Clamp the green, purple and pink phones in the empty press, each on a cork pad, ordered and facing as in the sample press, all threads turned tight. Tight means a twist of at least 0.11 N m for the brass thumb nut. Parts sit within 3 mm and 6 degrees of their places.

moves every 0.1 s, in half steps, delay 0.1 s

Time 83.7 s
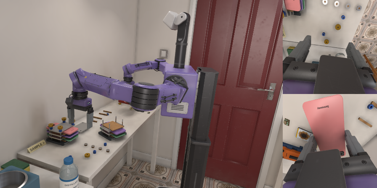C515 R480612620500600501405500469074e541551676 L436602469500600500592500461093e506549422

R479486335497470499500e361460421
R479486335497470499500e365466406
R478486336499470498500e373470393
R478486333498470501500e384474380
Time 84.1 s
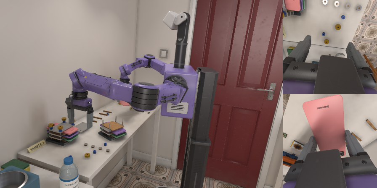C515 R475609590500600501413500451074e518544664 L436602469500600500592500461093e506549422

R478486333498470501500e396482373
R478484333497470499500e410488368
R479484335497470499500e422496362
R479486335497474499500e436498353
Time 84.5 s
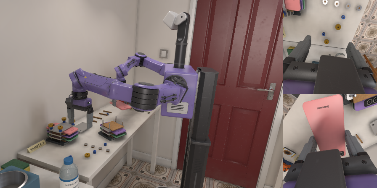C515 R471607563500600501422501437074e499540644 L436602469500600500592500461093e506549422

R480488339498478501500e449504351
R481498355498486501500e465508367
R486510381498490501500e476516388
R492528418
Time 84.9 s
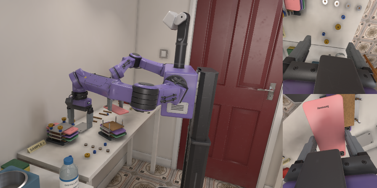C515 R467606537500600501430501428074e490540619 L436602469500600500592500461093e506549422

R496540452
R499534477
hold
R501508497
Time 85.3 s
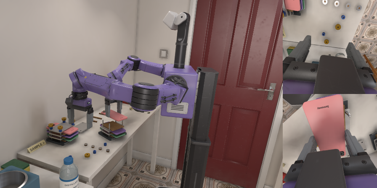C515 R466611529500600501431500427074e488543609 L436602469500600500592500461093e506549422

hold
hold
hold
R497508495
R492518491
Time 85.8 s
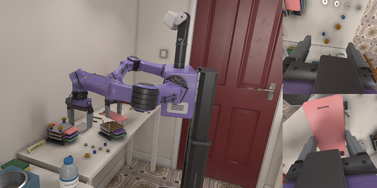C515 R466612529500600500431500427074e488544609 L436602469500600500592500461093e506549422

R493532490
R495540493
R499548498e495534496
R498550501
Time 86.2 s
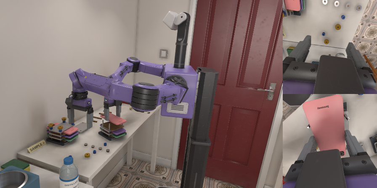C515 R465615527500600500431500427074e487546607 L436602469500600500592500461093e506549422

R500544500 L501500502
R500532500
hold
hold
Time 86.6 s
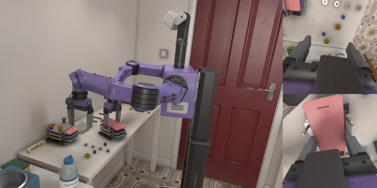C515 R465624527500600500431500427074e487551606 L436602469500600500592500461093e506549422

hold
hold
R501500502499502498510
hold
hold
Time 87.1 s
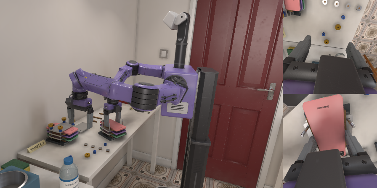C515 R465625527500600500431500427074e487552606 L436602469500600500592500461093e506549422

R500500500500500500500
R500488500
R500468500
R499440503500500500460
